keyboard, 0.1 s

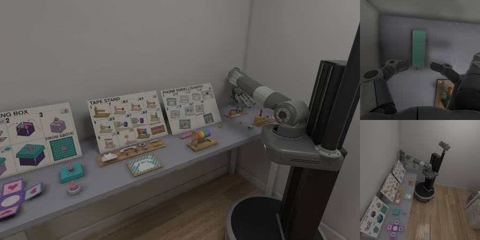R 526 542 1639, 29 95 12, 53 -5 -85, 48, tips 0 -37 158, 30 125 157, 0 34 160, -30 123 158. Base. Camera 583, 0 39 92, 100 1 0

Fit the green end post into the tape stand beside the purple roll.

> f8
